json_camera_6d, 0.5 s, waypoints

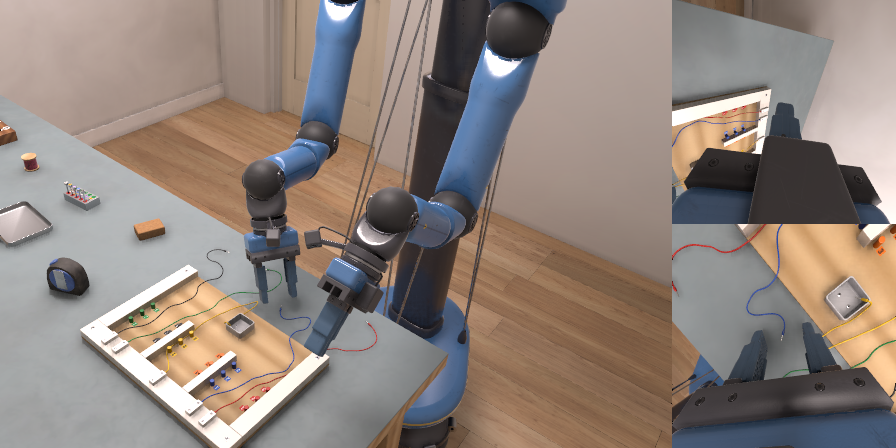R -113 134 1145, 10 97 22, -93 17 -33, 47. L -27 174 852, -50 86 -10, -37 -31 -87, 0. Camera 821, 6 -81 -58
{"right": {"position": [-0.113, 0.134, 1.145], "rotation": [0.356, 0.176, -0.918, -0.929, 0.170, -0.328], "gripper": 0.047}, "left": {"position": [-0.027, 0.174, 0.852], "rotation": [0.783, 0.398, -0.478, -0.373, -0.314, -0.873], "gripper": 0.000}}

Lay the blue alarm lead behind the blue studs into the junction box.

{"right": {"position": [-0.108, 0.158, 1.145], "rotation": [0.157, 0.418, -0.895, -0.987, 0.039, -0.155], "gripper": 0.013}, "left": {"position": [-0.027, 0.175, 0.852], "rotation": [0.783, 0.399, -0.477, -0.373, -0.314, -0.873], "gripper": 0.000}}
